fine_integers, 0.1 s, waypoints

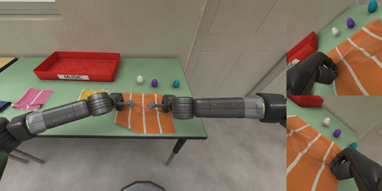R 495 -109 13, 8 5 -100, 100 -3 8, 0, tips 16 43 122, 21 57 125, 4 56 124, -12 53 122, -28 55 109. L 506 117 14, 8 -5 -100, -100 4 -8, 0, tips 16 -42 123, 21 -56 125, 4 -54 124, -13 -52 122, -28 -54 109. Base. Head 0 40. Camera 141 0 512, 68 0 -74, 0 -100 0
49495,-10879,1345,22324,21751,1475,0,1601,4345,12171,2101,5667,12482,418,5601,12389,-1244,5306,12179,-2806,5519,10939,50623,11731,1370,-21603,22522,-1451,0,1575,-4215,12252,2061,-5555,12528,407,-5438,12405,-1281,-5186,12163,-2793,-5403,10937,0,0,0,8,6978

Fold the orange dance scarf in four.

49495,-10879,1345,22355,21714,1434,0,1605,4913,11969,2058,5018,12265,420,5576,12373,-1245,5293,12177,-2799,5514,10940,50623,11731,1170,-21718,22616,-1202,0,1604,-5024,11937,1999,-4846,12297,408,-5234,12354,-1281,-5071,12164,-2793,-5203,10937,-4,-64,-1,132,6978
